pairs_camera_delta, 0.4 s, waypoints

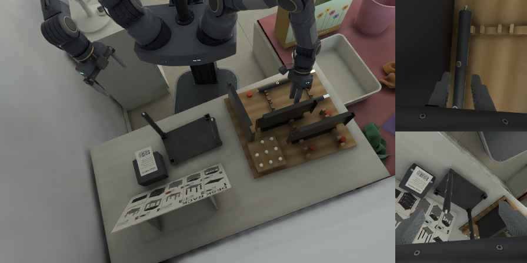R -285 -181 866, 39 42 82, 43 -87 24, 110. L 412 -141 1077, 2 76 65, -17 -63 75, 30. Base. Camera 1092, -17 -34 -93

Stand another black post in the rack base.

R: position x=+0 y=+0 z=+0 | L: position x=+1 y=+35 z=+29
